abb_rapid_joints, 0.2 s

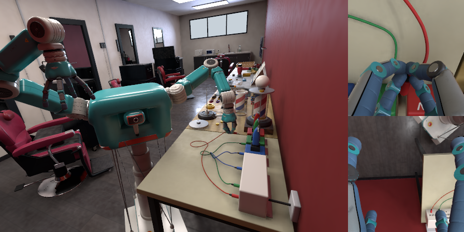R joints 125 63 -70 91 129 -115 -24, 364 -205 439, 0 0 -100, 0 100 0, 126, tips 0 -73 123, 72 0 123, 0 72 123, -72 0 123. L joints 76 132 -101 135 89 -59 22, 214 532 70, 5 7 -100, -100 -8 -6, 1, tips 0 7 121, 7 0 122, 0 -8 122, -15 0 122. Torso joints 399. Base. Camera 1017 -28 574, -90 25 -37, 30 95 -9
T_ROB_R: MoveAbsJ [124.6,63.3,-69.5,91.2,129.5,-115.1,-23.6], vmax, fine, tool0;
T_ROB_R: g_MoveTo 126.1;
T_ROB_R: Set_thumb [0.0,-72.5,123.2];
T_ROB_R: Set_index [72.4,0.0,123.3];
T_ROB_R: Set_middle [0.0,72.4,123.3];
T_ROB_R: Set_ring [-72.4,0.0,123.3];
T_ROB_L: MoveAbsJ [75.8,131.8,-101.3,134.7,88.6,-59.2,22.0], vmax, fine, tool0;
T_ROB_L: g_MoveTo 1.2;
T_ROB_L: Set_thumb [0.0,7.0,121.5];
T_ROB_L: Set_index [7.4,0.0,121.9];
T_ROB_L: Set_middle [0.0,-7.7,121.9];
T_ROB_L: Set_ring [-14.7,0.0,121.9];
Set_torso [398.9];
Set_base [0.0,0.0,0.0];

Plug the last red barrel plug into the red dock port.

T_ROB_R: MoveAbsJ [124.5,63.3,-69.6,91.2,129.4,-115.1,-23.6], vmax, fine, tool0;
T_ROB_L: MoveAbsJ [73.4,133.5,-104.6,131.3,87.8,-54.9,21.4], vmax, fine, tool0;
T_ROB_L: g_MoveTo 0.0;
T_ROB_L: Set_thumb [0.0,5.3,120.6];
T_ROB_L: Set_index [3.5,0.0,119.6];
T_ROB_L: Set_middle [0.0,-3.2,119.1];
T_ROB_L: Set_ring [-9.4,0.0,119.6];
Set_base [0.1,0.0,0.0];
